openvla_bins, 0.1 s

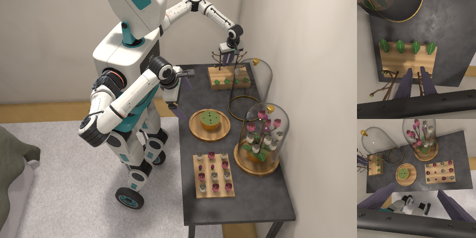R 30 -68 1241, 34 38 86, -15 92 -35, 128. L 287 -329 1843, -4 48 88, -96 23 -17, 24. Base. Camera 1336, -1 -66 -75

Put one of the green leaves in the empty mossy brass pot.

128 128 128 128 128 128 255 128 137 137 130 136 136 48 128 128 128
